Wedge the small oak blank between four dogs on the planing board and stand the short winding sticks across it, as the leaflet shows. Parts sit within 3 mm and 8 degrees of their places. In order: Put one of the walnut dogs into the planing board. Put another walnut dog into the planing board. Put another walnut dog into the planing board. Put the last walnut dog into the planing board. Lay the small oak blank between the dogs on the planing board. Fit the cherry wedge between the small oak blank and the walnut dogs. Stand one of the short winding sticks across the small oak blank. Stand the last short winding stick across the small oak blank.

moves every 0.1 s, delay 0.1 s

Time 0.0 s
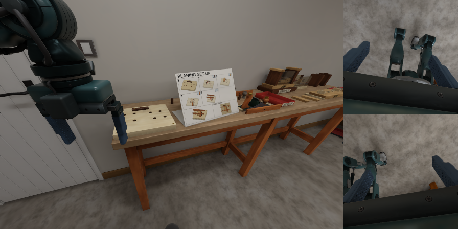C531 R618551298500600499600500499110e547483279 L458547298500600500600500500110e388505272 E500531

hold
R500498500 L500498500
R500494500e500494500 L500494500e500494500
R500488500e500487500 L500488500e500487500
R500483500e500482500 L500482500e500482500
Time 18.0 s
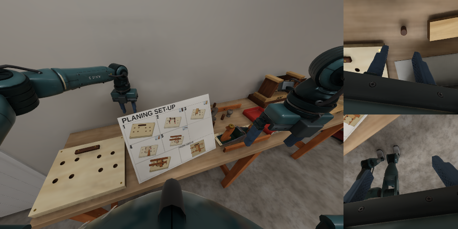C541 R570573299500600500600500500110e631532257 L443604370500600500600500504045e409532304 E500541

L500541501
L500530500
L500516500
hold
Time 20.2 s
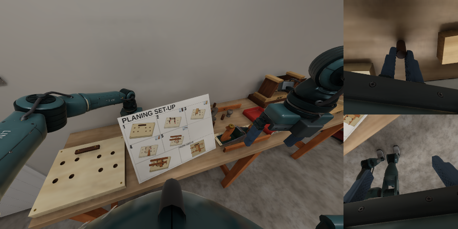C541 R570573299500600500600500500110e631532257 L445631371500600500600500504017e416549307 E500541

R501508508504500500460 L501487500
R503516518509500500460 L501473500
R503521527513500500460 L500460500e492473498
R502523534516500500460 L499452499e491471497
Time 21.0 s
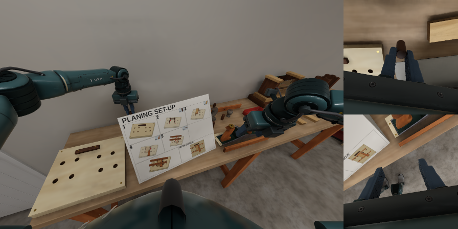C541 R570588321500594533600500501060e631536257 L443602369500600500600500505017e410533304 E500541

R498514531514500500500 L465487468500495500500
R498510523510500500500 L462498466499495500500
R499505513506500500500 L461506465499495500500
L463510466499495500500
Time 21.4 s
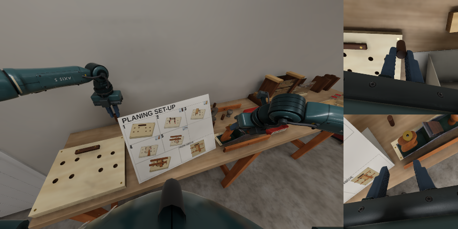C541 R569593333500587549600500501046e630539261 L428597355500600500599500512017e392528292 E500541

L463512466500495500500
L463513466500496500500
L463513467500496500500
L463512467499495501500e478505462
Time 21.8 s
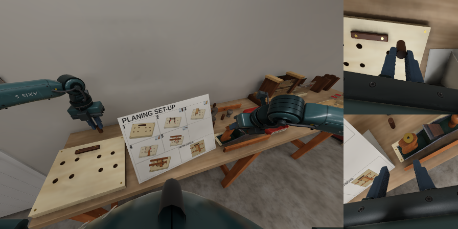C541 R569593334500586550600500501046e630539261 L411603340501600500598499519017e378531277 E500541

L463512466499495501500
L463513466500495500500
L463517467500495500500
L467520470499496500500
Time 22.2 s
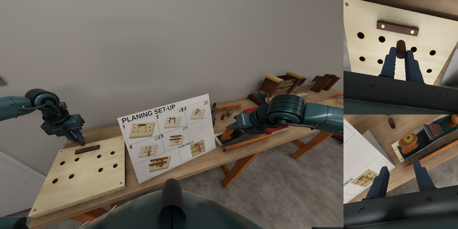C541 R569593334500587550600500501046e630539261 L395608325500600501596500527017e369535259 E500541

L478523480
L489524490500499501500
L496515497500499501500
hold
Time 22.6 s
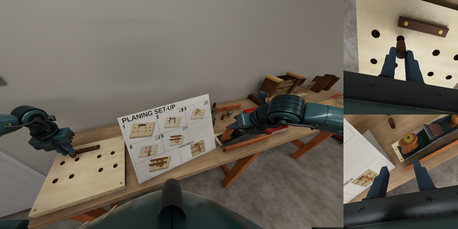C541 R569593334500587550600500501046e630539261 L387618317500600500596501530017e366539249 E500541

L500500500
hold
hold
L500502501
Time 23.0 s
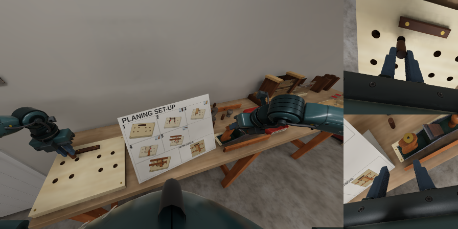C541 R569593334500586550600500501046e630539261 L386618317499600500595501530017e366540249 E500541

L500504501
L500506500
L500506500
L500506500
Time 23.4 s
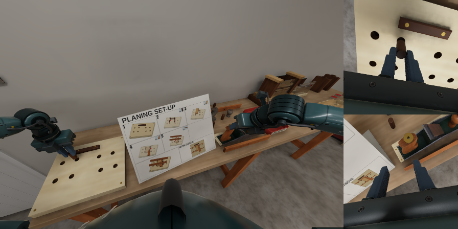C541 R569593334500587550600500501046e630539261 L387620318500600500595501530017e366540249 E500541

L500506500
L500505500
L500505500
L500506500
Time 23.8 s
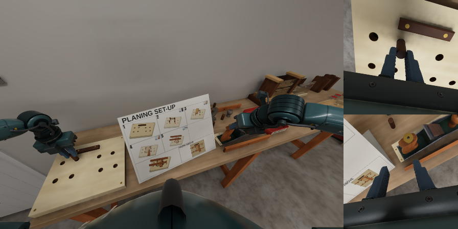C541 R569593334500587550600500501046e630539261 L387622318500600500595501530017e366540250 E500541

L500506500
L500505500
L500506500
L500506500
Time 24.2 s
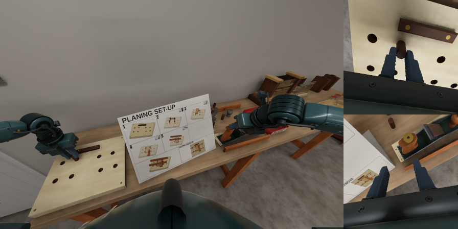C541 R569593334500587550600500501046e630539261 L387625318499600500595501530017e367540251 E500541

L500505500
L500505500
L500506500
L500506500
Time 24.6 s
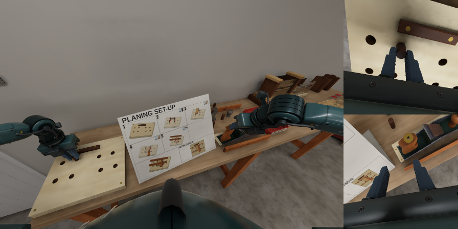C541 R569593334500587550600500501046e630539261 L387627318500600500595500530017e367541252 E500541

L500505501
L500505500
L500504500
hold
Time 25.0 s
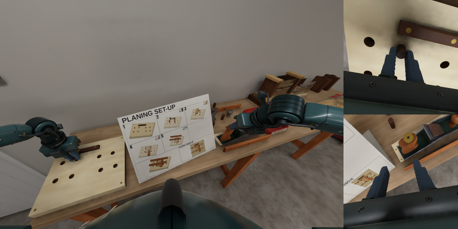C541 R569593334500586550600500501046e630539261 L386629318499600500595501530017e367541253 E500541

hold
L500500500
hold
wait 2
L500500500500500500519
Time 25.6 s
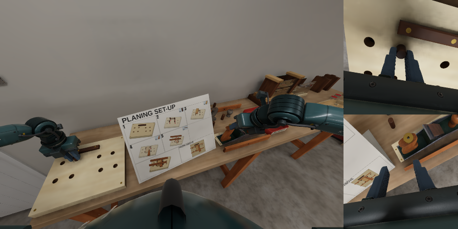C541 R569593334500587550600500501046e630539261 L386629318500600500595500530017e367541253 E500541

hold
hold
hold
L500496500
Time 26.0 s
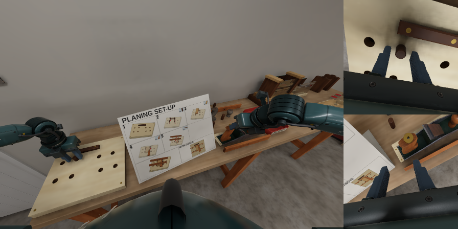C541 R569593334500587550600500501046e630539261 L386629318500600500595500530036e367541253 E500541

L500485500
L502471499500499500500
L506459496500496500500
L512455493500492500509
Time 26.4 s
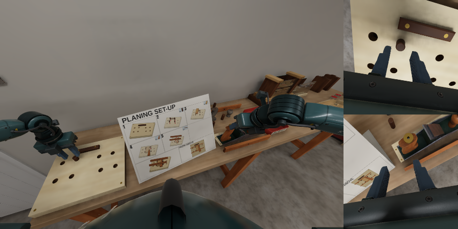C541 R569593334500587550600500501046e630539261 L387621317500600500595500531036e366540250 E500541

L519463489500487500500
L525473485500483500500
L528478484500481500500
L528480484500480500500
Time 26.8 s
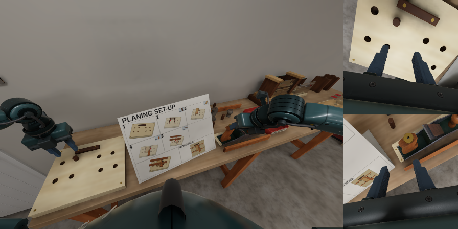C541 R569593334500587550600500501046e630539261 L396605312499600500586500550045e365540244 E500541

L528481484500481499500
L528480485500481499500
L528479486499481500500
L528479488499481500500
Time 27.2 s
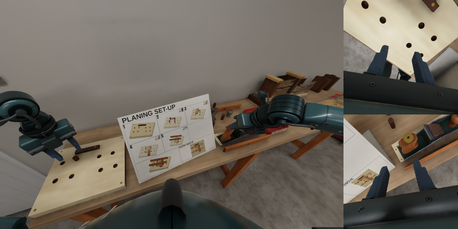C541 R569593334500587550600500501046e630539261 L409596305500600501568500573045e365540243 E500541

L529479490500481500500
L528478491500481499500
L528478492500481499500e504485515
L527478494500482500500e505484519
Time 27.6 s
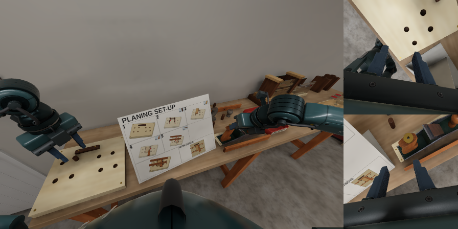C541 R569593334500587550600500501046e630539261 L421587300500600500544500590045e366537248 E500541

L522482497500485500500e505487517
L516488498500489499500
R500500500 L508493499
L502498500500499500500
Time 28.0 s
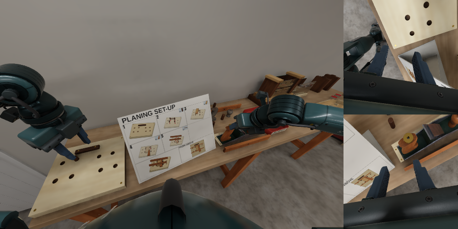C541 R569593334500587550600500501046e630539261 L430580299500600501526499597045e368531255 E500541

hold
hold
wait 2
B500498502
B501493507
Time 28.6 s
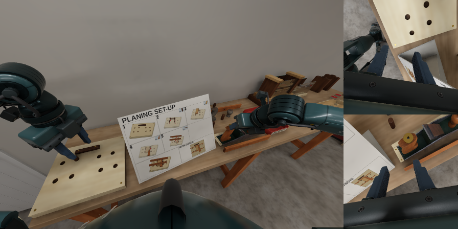C541 R569593334500586550600500501046e630539261 L430580299500600500526500597045e368530255 E500541

B502487514
B504481520
B505476525
L500500500 B505471529
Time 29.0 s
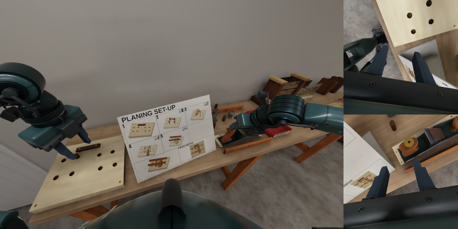C541 R569593334500586550600500501046e630539261 L430580299500600500526500597045e368530255 E500541

B505469532
B506466535
B507465536
B507466535
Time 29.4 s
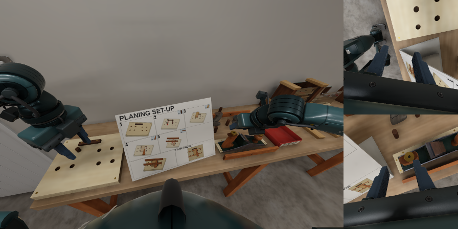C541 R569593334500586550600500501046e630539261 L430580299500600500526499597045e368531255 E500541

B506468534
B506470531
B505473528
B504478523
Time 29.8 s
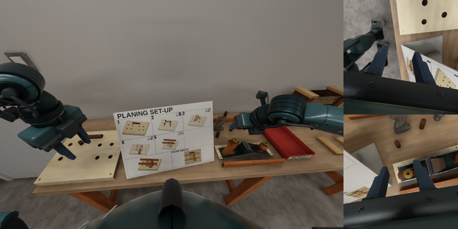C541 R569593334500587550600500501046e630539261 L430580299500600501526499597045e368531255 E500541

B503484518
B502489511
B501495505
B500496501
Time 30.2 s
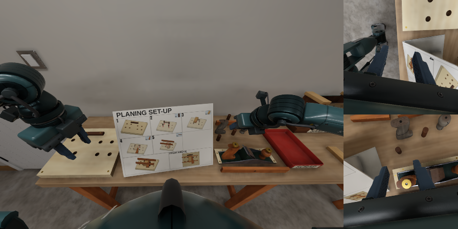C541 R569593334500587550600500501046e630539261 L429580299500600500526500597045e368530255 E500541

B500492500
B500485500
B500478500
B500473500
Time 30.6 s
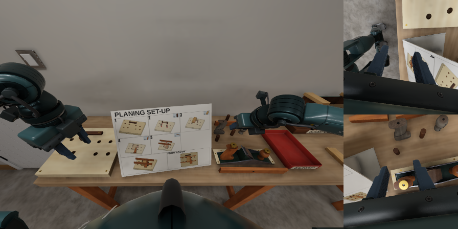C541 R570593334500586550600500501046e630539261 L430580299500600500526500597045e369531255 E500541

B500469500
B500467500
B500467500
B500468500
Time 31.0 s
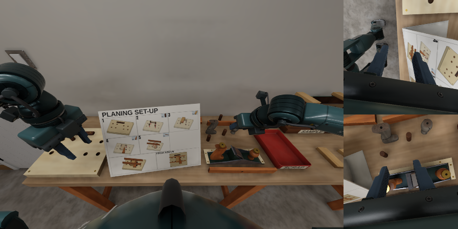C541 R569593334500587550600500501046e630539261 L430580299500600500526500597045e368531255 E500541

B501470500
B501474500
B500480500
B500487500
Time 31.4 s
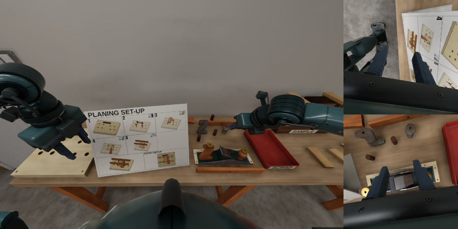C541 R569593334500587550600500501046e630539261 L429580299500600500526500597045e368530255 E500541

B500493500
hold
hold
hold
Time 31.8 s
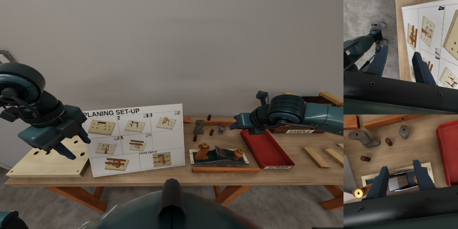C541 R569593334500587550600500501046e630539261 L429580299500600500526500597045e368530255 E500541

hold
hold
R498506512
R496513526
